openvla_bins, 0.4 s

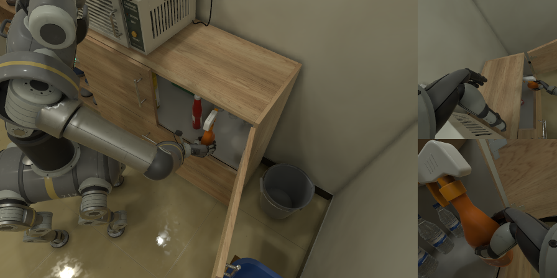R -5 6 1181, 37 -44 82, 90 38 -21, 44, tips 12 11 105, 17 68 105, 3 68 106, -11 68 102, -24 66 92. L -180 -419 780, -6 58 81, -98 13 -17, 81, tips 13 10 103, 18 -89 104, 3 -90 105, -11 -90 102, -24 -88 86. Camera 1581, 6 -58 -81

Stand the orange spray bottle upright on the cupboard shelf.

157 93 176 129 124 122 95 128 128 128 128 128 128 128 128 128 128 128 128 128 128 128 128 128 128 128 128 128 255 128 128 128 128 128 128 128 128 128 128 128 128 128 128 128
